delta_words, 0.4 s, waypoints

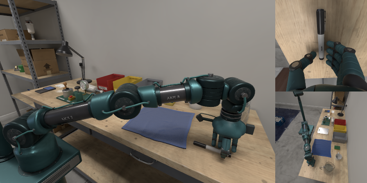R 328 397 393, 6 100 -1, 53 -3 85, 29, tips 0 -24 144, 35 23 146, 12 23 146, -12 23 146, -35 23 146. Camera 423, -1 35 94, 100 2 0

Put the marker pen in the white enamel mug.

R down 8 tipaway 0 open 2t500499500i500500501m500500501r500500501l500500501
